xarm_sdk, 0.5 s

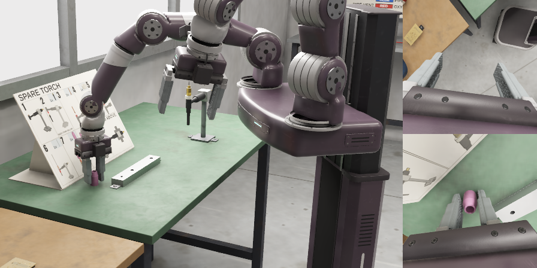R 537 -240 803, 0 0 -100, -91 -41 0, 30. L 371 249 1137, 17 -23 -96, -98 -3 -17, 94. Base. Camera 617 1361 1445, -23 -92 -30, -97 23 3
right.set_servo_cartesian([537.0, -240.2, 802.6, 180.0, -0.3, -66.1])
right.set_gripper_position(272)
left.set_servo_cartesian([370.7, 248.6, 1136.5, -169.9, -13.4, -90.8])
left.set_gripper_position(850)
base.move(0.0, 0.0, 0.0)

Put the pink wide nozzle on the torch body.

right.set_servo_cartesian([535.7, -241.8, 814.1, 179.9, -0.3, -66.1])
right.set_gripper_position(158)
left.set_servo_cartesian([370.9, 248.4, 1136.5, -169.9, -13.3, -90.7])
